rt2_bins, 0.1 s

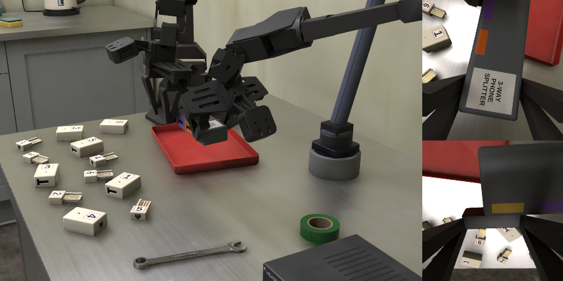R 291 -171 980, 12 -5 -99, 10 99 -4, 53. L 262 -47 972, -5 -52 -85, -100 0 6, 49. Camera 765 736 1312, -51 -79 -36, -84 54 -1

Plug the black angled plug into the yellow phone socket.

0 129 128 128 128 127 132 69 127 128 128 128 125 124 87
